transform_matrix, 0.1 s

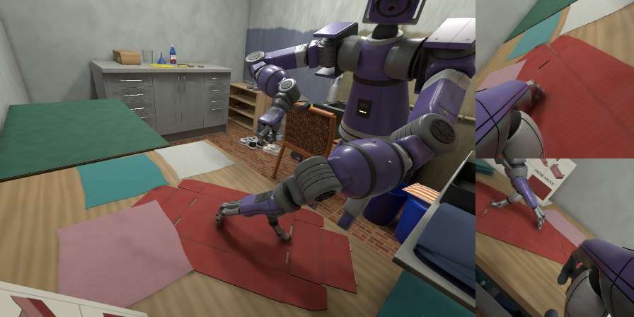R 414 -121 92, 17 4 -98, 95 26 17, 22, tips 17 21 106, 17 73 107, 6 44 74, -10 40 66. L 645 108 -2, 1 -1 -100, -57 82 -1, 96, tips 15 36 106, 21 -130 107, 4 -131 108, -13 -131 104. Base. Camera 934 393 406, -54 -70 -46, -81 57 8
right matrix: -0.259 0.951 0.167 0.414 0.966 0.256 0.042 -0.121 -0.003 0.173 -0.985 0.092; gripper: 0.022; thumb: 0.017 0.021 0.106; index: 0.017 0.073 0.107; middle: 0.006 0.044 0.074; ring: -0.010 0.040 0.066
left matrix: -0.821 -0.571 0.007 0.645 -0.571 0.821 -0.012 0.108 0.001 -0.015 -1.000 -0.002; gripper: 0.096; thumb: 0.015 0.036 0.106; index: 0.021 -0.130 0.107; middle: 0.004 -0.131 0.108; ring: -0.013 -0.131 0.104
base: 0.000 0.000 0.000

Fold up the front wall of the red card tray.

right thumb: 0.016 0.021 0.106; index: 0.016 0.073 0.107
left matrix: -0.826 -0.564 0.010 0.634 -0.564 0.826 -0.020 0.117 0.003 -0.022 -1.000 -0.004; thumb: 0.015 0.036 0.107; index: 0.021 -0.129 0.107; middle: 0.005 -0.130 0.108; ring: -0.013 -0.131 0.105
